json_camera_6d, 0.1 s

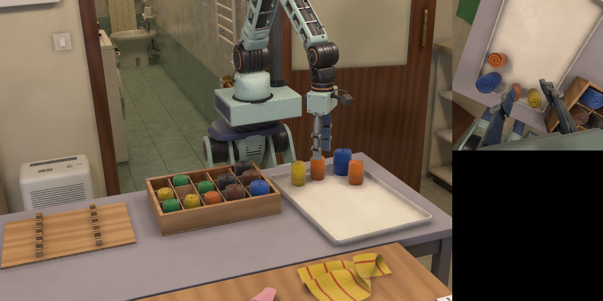R 282 -6 1701, 5 92 39, -48 36 -80, 63. Base. Camera 801, -5 -92 -39
{"arm": {"position": [0.282, -0.006, 1.701], "rotation": [0.876, 0.144, -0.461, -0.480, 0.361, -0.799], "gripper": 0.063}, "base": [0.000, 0.000, 0.000]}

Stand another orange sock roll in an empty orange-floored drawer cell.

{"arm": {"position": [0.334, -0.012, 1.709], "rotation": [0.876, 0.140, -0.461, -0.479, 0.364, -0.799], "gripper": 0.063}, "base": [0.000, 0.000, 0.000]}
